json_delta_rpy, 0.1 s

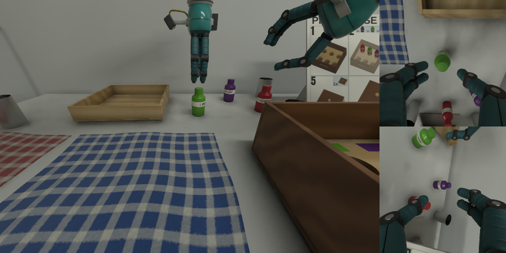R 573 -215 980, 66 44 -60, 58 20 79, 50, tips 0 -34 145, 12 33 146, -12 33 146. L 597 -23 925, 0 1 -100, 100 0 0, 50, tips 0 34 146, 12 -33 147, -12 -33 147. Base. Head 0 30. Camera 193 0 988, 87 0 -50, 0 -100 0

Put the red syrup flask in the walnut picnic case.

{"right": {"position": {"x": 3.1, "y": -1.8, "z": -3.8}, "rotation": {"roll": -1.3, "pitch": 3.2, "yaw": -1.3}}}
